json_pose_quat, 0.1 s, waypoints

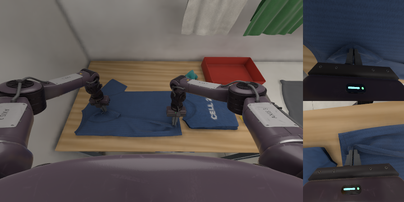R 413 -145 33, -40 0 -92, 0 100 0, 3. L 509 326 33, -15 0 -99, 0 -100 0, 4. Base. Head 0 58. Camera 127 1 766, 52 0 -85, 0 -100 0
{"right": {"position": [0.413, -0.145, 0.033], "rotation": [0.205, 0.000, -0.979, 0.000], "gripper": 0.003}, "left": {"position": [0.509, 0.326, 0.033], "rotation": [0.001, 0.997, -0.001, -0.077], "gripper": 0.004}, "base": [0.000, 0.000, 0.000], "head": [0.002, 1.013]}

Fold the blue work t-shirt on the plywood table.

{"right": {"position": [0.395, -0.139, 0.033], "rotation": [0.206, 0.000, -0.979, 0.000], "gripper": 0.000}, "left": {"position": [0.490, 0.332, 0.034], "rotation": [0.005, 0.997, 0.001, -0.077], "gripper": 0.003}, "base": [0.017, -0.006, 0.000], "head": [0.010, 1.011]}
